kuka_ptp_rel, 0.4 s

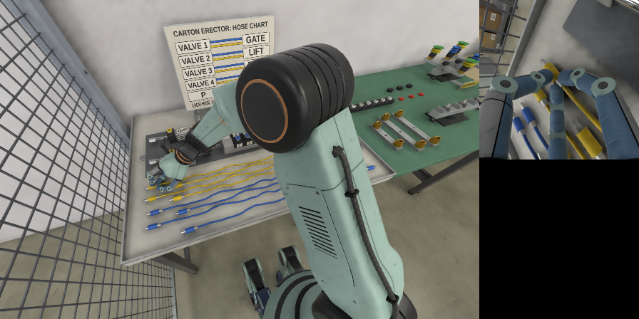R joints -23 27 104 68 43 56, 421 372 16, -2 73 -68, 2 -68 -73, 9, tips 0 -17 147, 10 2 145, -10 2 145. Torso joints 161. Base. Head -17 53. Camera 52 188 553, 58 -18 -80, -29 -96 0

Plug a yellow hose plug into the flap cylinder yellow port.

PTP_REL {A1 -0.14, A2 -1.19, A3 -0.23, A4 -1.56, A5 0.40, A6 1.44}
GRIP(0.0)
